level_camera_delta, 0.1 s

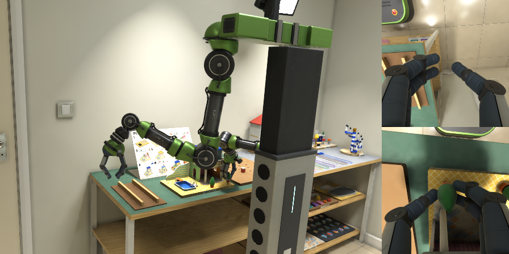R 249 620 1762, -4 100 -2, -72 -5 -69, 19, tips 0 -18 146, 12 19 147, -12 17 146. L -303 472 1295, 0 100 0, -91 0 -41, 18, tips 0 18 146, 12 -17 147, -12 -17 147. Base. Camera 680, 1 19 98, 100 -5 0

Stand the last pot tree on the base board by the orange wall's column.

R500504500500500500486t500510497i500489497m500493498 L500500500t500500500i500500500m500500500 B500500500
